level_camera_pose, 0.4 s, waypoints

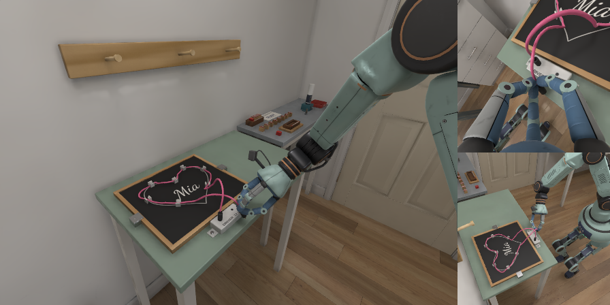R 49 424 439, -73 64 -23, 39 67 63, 0, tips 0 -3 146, 10 9 145, -8 4 144. Base. Camera 1271, 2 50 87, 100 -3 0
R512606360427564477539567563000t500500500i500500500m500500500 B500500500

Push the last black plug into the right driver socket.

R509602364435555448508573568002t500516491i483487488m515491490
